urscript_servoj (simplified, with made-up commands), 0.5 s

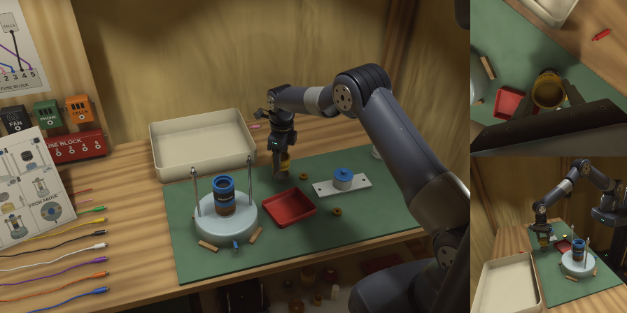R joints -14 70 46 0 65 -38, 664 153 895, 0 0 -100, 79 -61 0, 57. Torso joints 582. Base. Camera -299 498 1761, 75 -16 -64, -24 -97 -5
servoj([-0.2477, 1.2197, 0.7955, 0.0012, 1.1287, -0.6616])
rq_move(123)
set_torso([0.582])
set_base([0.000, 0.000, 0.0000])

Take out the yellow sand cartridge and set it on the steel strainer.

servoj([-0.2444, 1.2484, 0.7910, -0.0004, 1.1037, -0.6641])
rq_move(142)
set_base([0.000, 0.000, -0.0001])
